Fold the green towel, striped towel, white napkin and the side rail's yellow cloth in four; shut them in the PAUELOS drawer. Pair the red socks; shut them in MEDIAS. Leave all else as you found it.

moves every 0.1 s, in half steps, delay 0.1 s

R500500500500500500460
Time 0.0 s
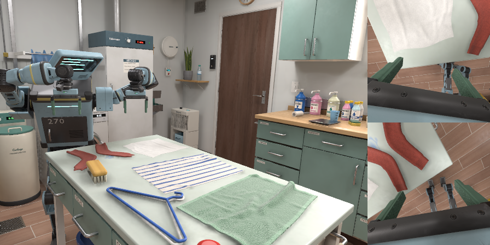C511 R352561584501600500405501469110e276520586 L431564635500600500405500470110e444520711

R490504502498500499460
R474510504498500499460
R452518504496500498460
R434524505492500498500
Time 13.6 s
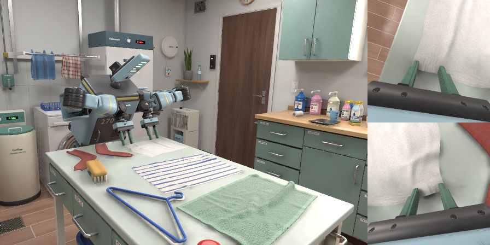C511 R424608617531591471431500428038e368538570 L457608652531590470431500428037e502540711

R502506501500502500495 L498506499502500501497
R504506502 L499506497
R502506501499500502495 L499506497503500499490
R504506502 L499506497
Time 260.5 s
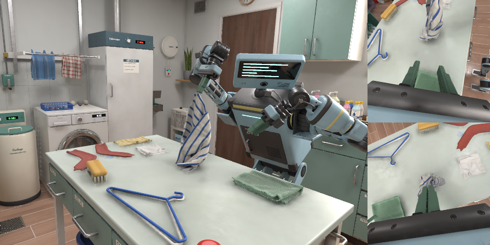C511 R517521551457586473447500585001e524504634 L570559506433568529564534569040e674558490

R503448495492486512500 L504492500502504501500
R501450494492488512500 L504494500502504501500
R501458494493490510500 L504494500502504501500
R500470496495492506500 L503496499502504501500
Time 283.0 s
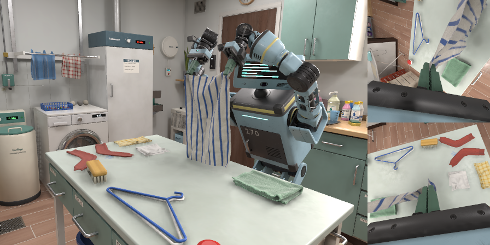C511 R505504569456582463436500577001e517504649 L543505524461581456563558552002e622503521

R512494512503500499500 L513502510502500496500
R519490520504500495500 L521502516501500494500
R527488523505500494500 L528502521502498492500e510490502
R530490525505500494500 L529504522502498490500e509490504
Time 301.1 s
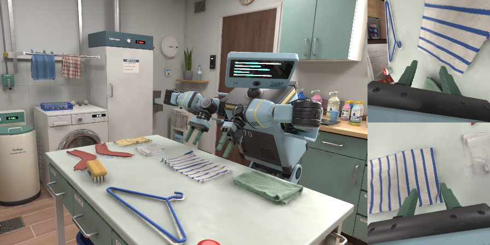C511 R509590570456582463436500577051e485542649 L544588522454574450555568549050e613536488

R470498464509500489500 L512500512518480504500
R468498463510500487500 L512500512518476504500
R469498462510500487500 L511500514520476505500
R470498464510500487500 L509500515520478505500
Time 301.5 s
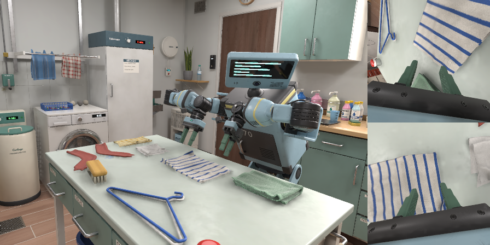C511 R502589561464589470436500577051e485542645 L546587525460579454542560568050e612538488

R472498465510500487500 L509500515518478504500
R476498467510500487500 L507500514518478504500
R477500468510500487500 L504502515520476505500
R479500468510500487500 L502502514520476505500e495504502
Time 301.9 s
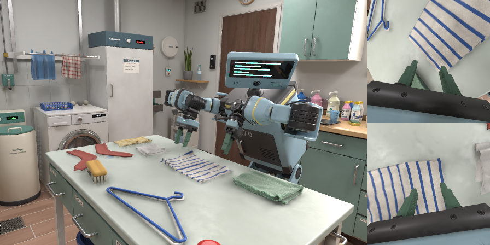C511 R497589555473593477436500577051e486542640 L547587528464584459530552580050e611539488

R482500467510500487500 L501502516520478505500e497500501
R485500471509500489500 L501500516520478505500
R488500473509502489500 L501502516518478504500
R492500474510502487500 L500502515518478504500
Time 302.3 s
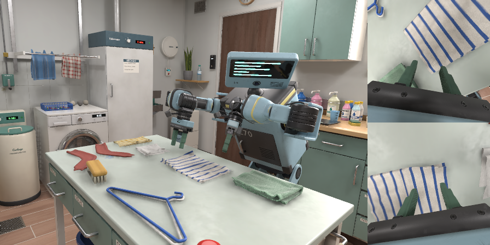C511 R493589548483597486436500577051e489543630 L548588532469589466511539591050e610540488

R496500476510500487508 L499500517519476507508
R499500478510500487500 L497500516519476507500
R504500478509500489500 L496502518518478504500
R510502474505500494500 L491506520515476507500
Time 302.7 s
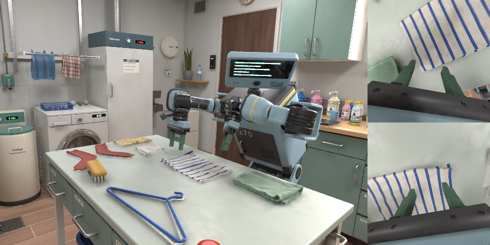C511 R493589543492599493436500577059e492543624 L547588535471592473495527596058e609542488

R513506471503500497500 L483508523511474509500
R515512467 L475512526508474510500
R516516465501500498500 L467518529508474512500
R516520465501500498500 L462522529508474512500
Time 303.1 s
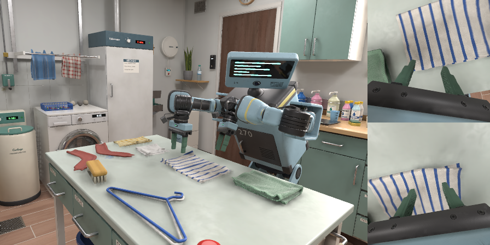C511 R496591536495600496436500577059e497544614 L542590541469592474472517594058e602545492

R515522467501500498500 L460524530508474510500e458510529
R516524470501500498500 L461526528508474510500
R514524474 L461526526508474512500
R513522477501500498500 L468526523508474512500
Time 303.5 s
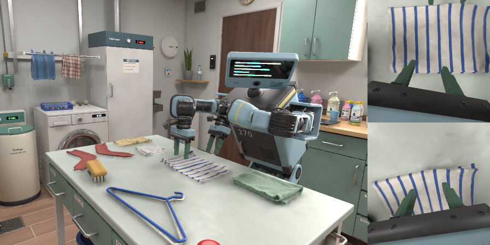C511 R499596529496600497436500577059e501547607 L533596547468591473452509587058e593549498

R510522483 L472524518508474510500
R508524488501500498500 L482526511507476510500
R504526495 L491528505505482509500
R501530498 L497530503504490506500
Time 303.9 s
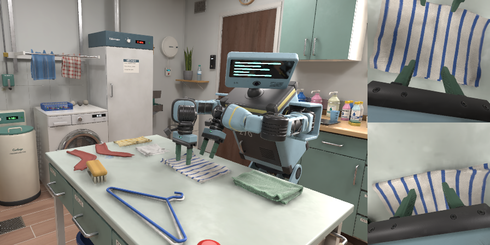C511 R501601526497600497436500577059e503549604 L529601550467590472438502579058e590552501

R500530500 L498528499
R500518500 L500518500
R500506500
hold
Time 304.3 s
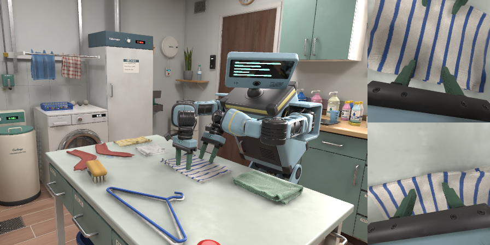C511 R501606526497600497436500577059e503552604 L529606550466590472436500577058e590556501

hold
R500502500 L500502500
R500506500 L500504500
R500508500502500501500 L500508500
R500510500 L501508498
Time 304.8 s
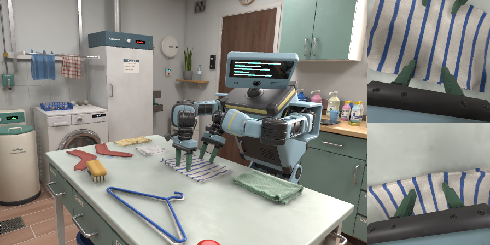C511 R501607526497600497436500577059e503553604 L529606550466590472436500577058e590557501

R500508500 L501506498499500497500
R500506500 L500504500
L499502502500500500500
hold
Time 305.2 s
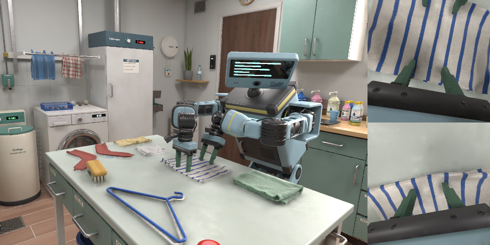C511 R501608526497600498436499577058e504553604 L529608550467590472436501577058e589557501

hold
R500500500
R500502500 L500504500
R502506501 L499506497
R502508501 L499508497
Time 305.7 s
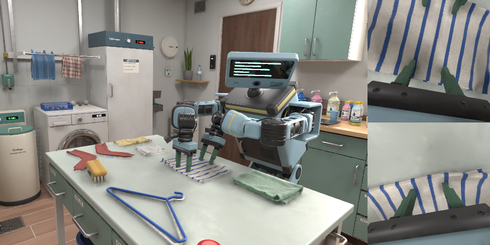C511 R501609526497600498436499577058e503554604 L529608550466590472436500577058e590558501

R502508501
R502510501
hold
hold
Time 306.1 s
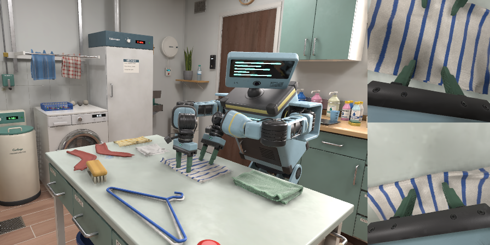C511 R501609527497600498436500577058e503554604 L529608550466590472436500577058e590558501

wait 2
R499510502503500499490 L498508499499500497492
R500510500503500499490
R500508500502500501496
R497508501500498500503
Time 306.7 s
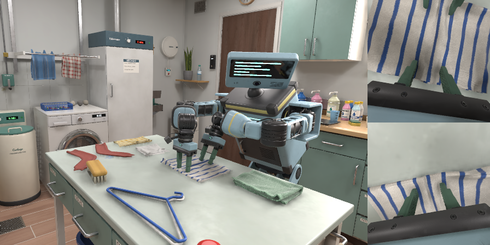C511 R502609527497600498436500577050e503554604 L529608550466590472436500577050e590558501

R497510501500498500493 L502508496499500497493
hold
hold
hold
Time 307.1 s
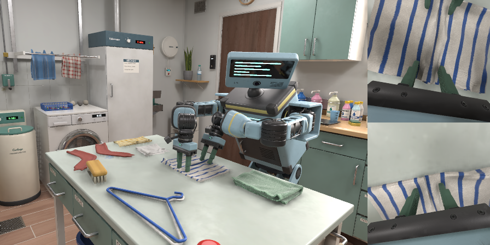C511 R501609527497600497436500577044e503554604 L529608550466590472436500577043e590558501

R500508500502500501493 L499508497498500499494
hold
R498510499
hold
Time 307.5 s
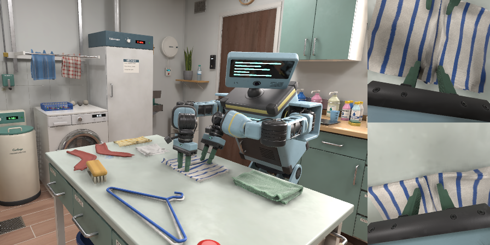C511 R502609527497600498436500577037e503554604 L529608550466590472436500577037e590558501

R500510500500500500493 L501506498501500498493
L501508498
hold
hold
R497510501503500499493 L499508497499500497493
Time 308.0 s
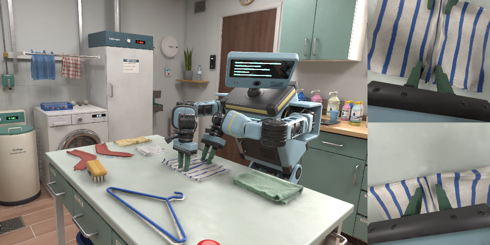C511 R502609527497600497436500577030e503554604 L529608550466590472436499577030e590558501

hold
hold
hold
R498510499500502500494 L501508498499500497493
